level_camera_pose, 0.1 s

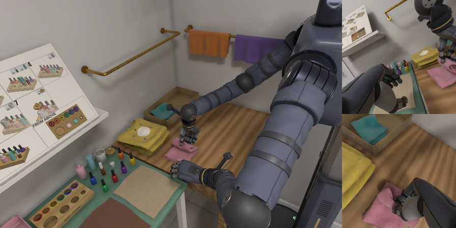R -6 792 875, -36 91 -21, 46 37 81, 2, tips 14 33 126, 18 51 125, 3 49 126, -12 47 122, -28 49 110. L -13 756 650, -33 84 43, 79 50 -35, 34, tips 15 -22 124, 21 -71 125, 4 -71 125, -12 -72 122, -28 -74 109. Base. Camera 858, -5 58 82, 100 8 0
R498698469464591479546537581002t500500500i500500500m500500500r500500500l500500500 L497689413467584543579550465034t500500500i500500500m500500500r500500500l500500500 B500500500

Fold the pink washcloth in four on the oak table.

R497700467463590478545539580000t503526491i501485494m501493496
